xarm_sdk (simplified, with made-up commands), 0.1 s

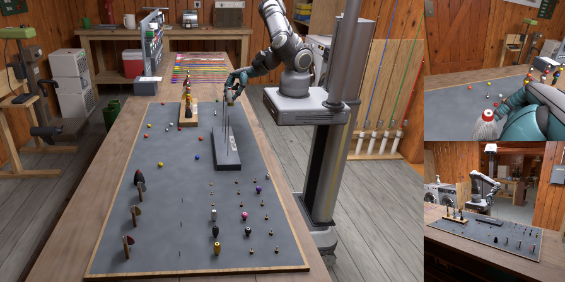R 395 368 208, 43 36 -83, 63 -77 0, 13, tips 12 21 104, 12 57 105, 5 37 58. Base. Camera 519 1308 535, -6 -88 -46, -100 7 0
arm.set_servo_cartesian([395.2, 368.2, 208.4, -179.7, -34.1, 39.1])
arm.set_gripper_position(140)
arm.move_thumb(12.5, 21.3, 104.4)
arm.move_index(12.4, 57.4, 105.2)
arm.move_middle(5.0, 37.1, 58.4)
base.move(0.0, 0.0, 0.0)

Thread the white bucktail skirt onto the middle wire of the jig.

arm.set_servo_cartesian([406.4, 373.4, 208.7, -179.8, -34.1, 34.6])
arm.set_gripper_position(0)
arm.move_thumb(12.7, 25.9, 103.6)
arm.move_index(12.8, 52.9, 104.4)
arm.move_middle(5.0, 37.0, 58.6)
base.move(0.1, 0.0, 0.0)
